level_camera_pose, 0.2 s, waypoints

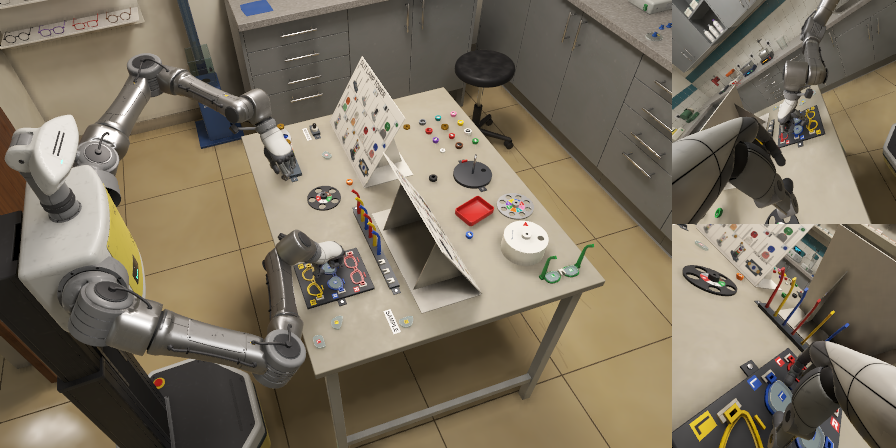R -103 1280 974, 0 100 1, 81 0 58, 24, tips 15 22 122, 17 76 123, 7 48 73, -11 45 64. L -244 1085 1196, 0 100 0, -64 0 77, 9, tips 17 -33 122, 18 -69 123, 7 -47 80, -11 -44 71. Base. Camera 1298, -5 74 67, 100 7 0
R474820494500600501581500558024t500500500i500500500m500500500r500500500 L439771549500600500436500577009t500500500i500500500m500500500r500500500 B500500500

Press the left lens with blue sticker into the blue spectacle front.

R474820494500600501581500558028t499497500i499504500m500500501r500499501 L439771549500600500436500577010
